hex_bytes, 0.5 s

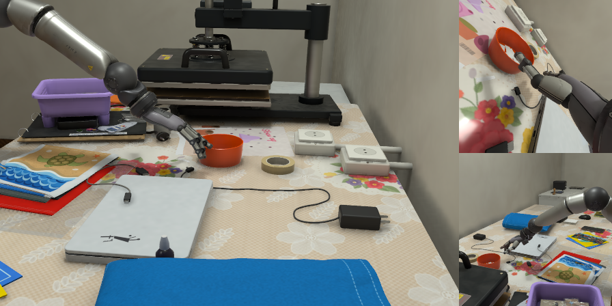R -112 382 1000, 10 99 -3, 98 -10 -15, 49, tips 87 48 61, 22 116 87, 3 104 102, -12 101 98. Camera 430, 1 35 94, 100 -2 0

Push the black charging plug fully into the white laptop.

81781F7F680D7B9871630800800800800800800800800800800800800
